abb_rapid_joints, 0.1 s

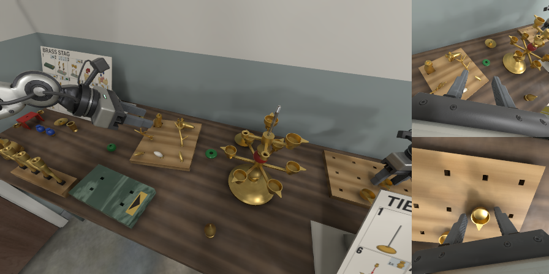R joints 81 54 -115 44 -69 64 -21, 486 -529 37, 0 0 -100, 14 -99 0, 56. L joints 67 80 -72 119 -81 40 -19, 458 230 238, 49 -59 -65, -77 -64 0, 50. Torso joints 452. Base. Head 8 45. Camera 121 11 528, 70 10 -71, 14 -99 0
T_ROB_R: MoveAbsJ [80.8,53.7,-115.5,44.2,-68.9,63.7,-21.5], vmax, fine, tool0;
T_ROB_R: g_MoveTo 55.8;
T_ROB_L: MoveAbsJ [67.2,80.2,-71.9,118.5,-80.6,39.7,-19.4], vmax, fine, tool0;
T_ROB_L: g_MoveTo 49.6;
Set_torso [452.5];
Set_base [0.0,0.0,0.0];
Set_head [8.0,45.1];

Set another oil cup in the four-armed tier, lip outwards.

T_ROB_R: MoveAbsJ [80.7,53.6,-115.4,44.0,-68.9,63.6,-22.0], vmax, fine, tool0;
